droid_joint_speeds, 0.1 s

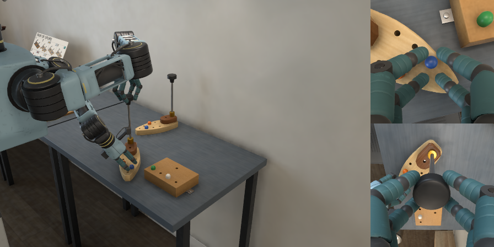R joints 98 5 -97 69 -80 88 -118, 507 25 261, 0 0 -100, 100 2 0, 25, tips 19 -21 131, 19 20 131, -19 20 131, -19 -21 131. L joints 72 1 -114 96 -148 72 12, 408 -90 53, 53 -13 -84, -23 -97 1, 8, tips 19 12 131, 19 -12 131, -19 -12 131, -19 12 131. Torso joints 767. Base. Camera -271 -1000 764, 66 61 -44, 68 -73 1

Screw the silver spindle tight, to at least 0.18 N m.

[0.05, 0.02, -0.07, 0.05, 0.03, -0.05, 2.10, 0.92, 0.000, 0.000, 0.000, 0.000, -0.009, -0.005, 0.000, 0.000, 0.000, 0.000, 0.000, 0.000, 0.00, 0.00, 0.00, 0.00, 0.00, 0.00, 0.00, 0.92, 0.000, 0.000, 0.000, 0.000, 0.000, 0.000, 0.000, 0.000, 0.000, 0.000, 0.000, 0.000, 0.000, 0.000, 0.000, 0.00]
